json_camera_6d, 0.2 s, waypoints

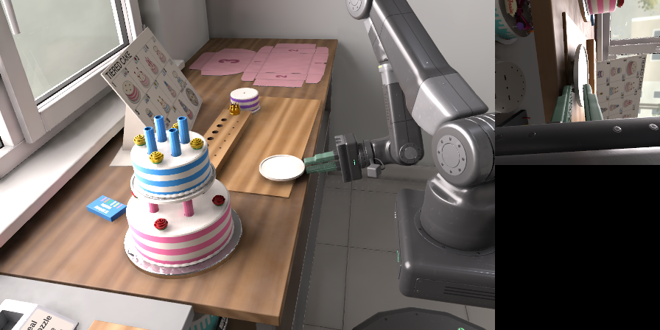R 157 1 1079, -96 19 18, -26 -82 -51, 15. Base. Camera 612, -6 -84 -53
{"arm": {"position": [0.157, 0.001, 1.079], "rotation": [-0.052, 0.537, -0.842, -0.260, -0.821, -0.508], "gripper": 0.015}, "base": [0.000, 0.000, 0.000]}

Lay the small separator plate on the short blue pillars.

{"arm": {"position": [0.143, 0.002, 1.082], "rotation": [-0.057, 0.536, -0.843, -0.246, -0.825, -0.508], "gripper": 0.015}, "base": [0.000, 0.000, 0.000]}
